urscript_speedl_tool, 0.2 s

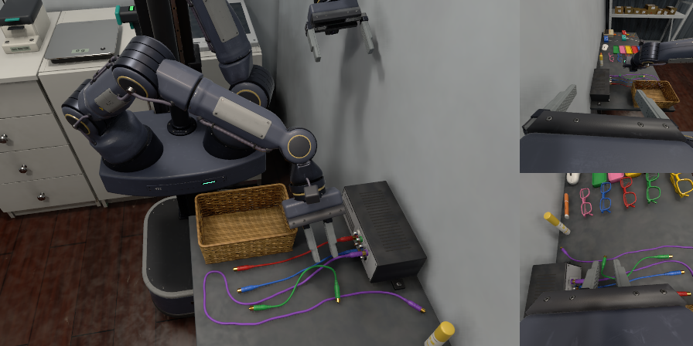R 128 669 404, 26 77 -59, -96 17 -21, 26. L 188 448 788, 18 43 -88, -98 7 -16, 110. Camera 1571, 0 73 68, 100 0 0

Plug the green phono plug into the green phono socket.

speedl(in_tool([-0.046, -0.082, 0.133, -0.47, -0.13, 0.41]), a=5) # right
rq_move(195) # right
speedl(in_tool([0.000, -0.002, 0.001, 0.00, 0.00, 0.00]), a=5) # left
rq_move(0) # left
